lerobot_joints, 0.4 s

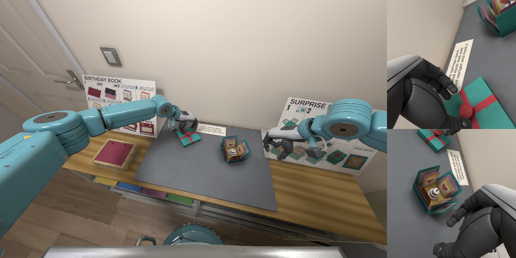R joints 73 78 -71 129 72 -66 22, 404 -293 175, -22 -12 -97, 84 49 -25, 19, tips 15 23 124, 15 70 125, 6 44 74. L joints 81 21 -91 72 79 -40 -6, 588 27 80, 0 0 -100, -55 84 1, 42, tips 15 -18 125, 21 -75 126, 4 -75 125. Torso joints 245. Base. Head 0 50. Camera 171 0 594, 64 0 -77, 0 -100 0
{"right_j1.pos": 73.0, "right_j2.pos": 77.8, "right_j3.pos": -71.4, "right_j4.pos": 129.2, "right_j5.pos": 72.2, "right_j6.pos": -66.1, "right_j7.pos": 22.4, "right_grip.pos": 19, "right_thumb_x.pos": 15.2, "right_thumb_y.pos": 23.4, "right_thumb_z.pos": 124.5, "right_index_x.pos": 15.2, "right_index_y.pos": 70.2, "right_index_z.pos": 125.2, "right_middle_x.pos": 6.2, "right_middle_y.pos": 43.5, "right_middle_z.pos": 74.1, "left_j1.pos": 81.3, "left_j2.pos": 20.7, "left_j3.pos": -91.5, "left_j4.pos": 71.9, "left_j5.pos": 78.8, "left_j6.pos": -40.3, "left_j7.pos": -5.5, "left_grip.pos": 44, "left_thumb_x.pos": 15.0, "left_thumb_y.pos": -18.2, "left_thumb_z.pos": 124.7, "left_index_x.pos": 20.7, "left_index_y.pos": -75.2, "left_index_z.pos": 125.6, "left_middle_x.pos": 4.4, "left_middle_y.pos": -74.9, "left_middle_z.pos": 125.5, "t1.pos": 244.5, "forward.pos": 0.0, "left.pos": 0.0, "turn_left.pos": 0.0, "pan.pos": 0.1, "tilt.pos": 50.5}

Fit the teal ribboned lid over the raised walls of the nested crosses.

{"right_j1.pos": 73.0, "right_j2.pos": 77.7, "right_j3.pos": -71.4, "right_j4.pos": 129.1, "right_j5.pos": 72.3, "right_j6.pos": -66.3, "right_j7.pos": 22.3, "right_grip.pos": 19, "right_thumb_x.pos": 15.4, "right_thumb_y.pos": 23.3, "right_thumb_z.pos": 124.4, "right_index_x.pos": 15.1, "right_index_y.pos": 70.4, "right_index_z.pos": 125.1, "right_middle_x.pos": 5.8, "right_middle_y.pos": 43.7, "right_middle_z.pos": 73.7, "left_j1.pos": 80.8, "left_j2.pos": 20.7, "left_j3.pos": -91.3, "left_j4.pos": 71.4, "left_j5.pos": 78.8, "left_j6.pos": -39.6, "left_j7.pos": -6.0, "left_grip.pos": 44, "left_thumb_x.pos": 15.1, "left_thumb_y.pos": -17.9, "left_thumb_z.pos": 124.7, "left_index_x.pos": 20.7, "left_index_y.pos": -75.4, "left_index_z.pos": 125.6, "left_middle_x.pos": 4.4, "left_middle_y.pos": -75.1, "left_middle_z.pos": 125.5, "t1.pos": 244.6, "forward.pos": 0.0, "left.pos": 0.0, "turn_left.pos": 0.0, "pan.pos": 0.1, "tilt.pos": 50.5}
